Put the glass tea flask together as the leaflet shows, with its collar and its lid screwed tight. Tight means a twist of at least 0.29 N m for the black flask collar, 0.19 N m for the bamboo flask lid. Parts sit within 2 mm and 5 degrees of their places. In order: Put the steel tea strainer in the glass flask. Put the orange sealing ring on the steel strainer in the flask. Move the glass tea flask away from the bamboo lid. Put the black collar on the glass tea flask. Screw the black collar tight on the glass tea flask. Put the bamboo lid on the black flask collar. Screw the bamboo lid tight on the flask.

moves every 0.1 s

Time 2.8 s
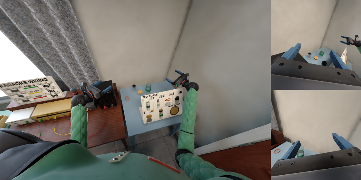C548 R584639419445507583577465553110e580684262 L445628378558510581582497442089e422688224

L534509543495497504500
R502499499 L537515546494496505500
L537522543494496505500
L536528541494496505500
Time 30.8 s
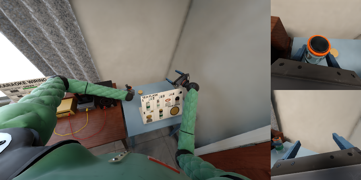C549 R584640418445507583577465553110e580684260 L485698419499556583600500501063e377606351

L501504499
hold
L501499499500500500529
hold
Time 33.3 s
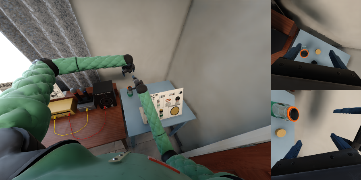C549 R501657416477539589451416524100e558685259 L484649432498591541587482546095e373581357

R463546480503497468500e489501493 L503497499
R470551479502498467500e492502492 L501499498500500500500
R477554480501499468500e493501495
R484558485499499468500e495500501
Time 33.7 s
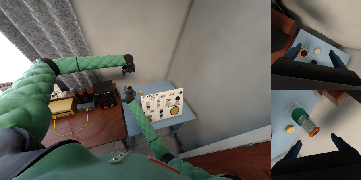C549 R487683407497543590414454520100e555687254 L485648433498592540587482547095e374581357

R490558491498498468500e496497508
R496553499496497471500e497495517
R500542506495497476500e498494523 L501498499
R502527508496498484500e498494523
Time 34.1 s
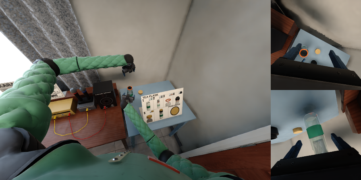C549 R485703408511546588402490518100e554686258 L485649433498592540587482547095e374581357

R502516507497498490500
R502506504498499495500
R501502501
R500499499
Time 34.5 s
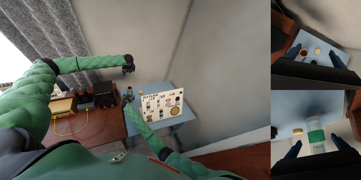C549 R485708410515547587401500517100e555685261 L485648433498592540587482547095e374581357

hold
hold
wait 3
R501496498
hold
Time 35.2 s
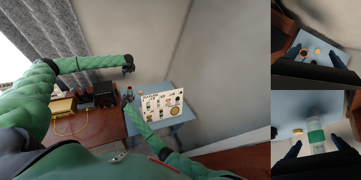C549 R485708410514547587401500516100e554685261 L485648433498592540587482547095e374581357

hold
hold
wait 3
R501504504
R502510509
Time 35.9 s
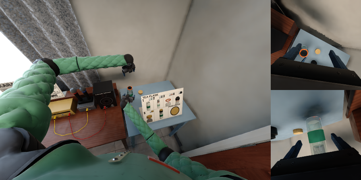C549 R485708411514547587401500516100e554684262 L485648433498592540587482547095e374581357

R503515514
R503517516
R503516514
R503513510
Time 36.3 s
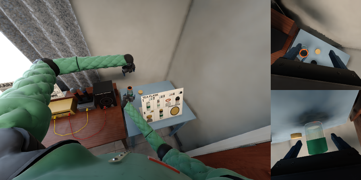C549 R486716417515547587401500517100e552683266 L485649433498592540587482547095e374581357

R502508507
R502505504500500500460
R501501501500500500460
R501500499500500500460
